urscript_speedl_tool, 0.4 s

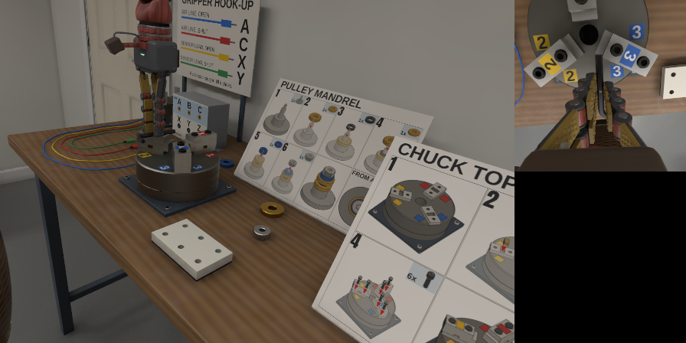R -194 237 715, 1 100 -1, 68 -1 -73, 8. Camera 408, 5 41 91, 99 -11 0

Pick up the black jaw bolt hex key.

speedl(in_tool([-0.018, -0.022, 0.021, 0.01, 0.01, -0.11]), a=5)
rq_move(255)
